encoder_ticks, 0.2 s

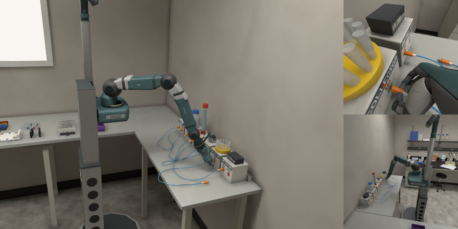R joints 28 73 84 -6 80, 628 -266 41, 54 38 -75, -1 -89 -46, 0, tips 18 36 106, 18 58 108, 6 44 64. Torso joints 859. Camera -189 -1581 897, 35 87 -34, 93 -36 4
2370,2880,3008,1976,2959,0,18,36,106,18,58,108,6,44,64,859

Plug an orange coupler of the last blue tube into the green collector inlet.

2362,2885,3000,1952,2975,0,21,59,90,25,33,89,6,45,62,860
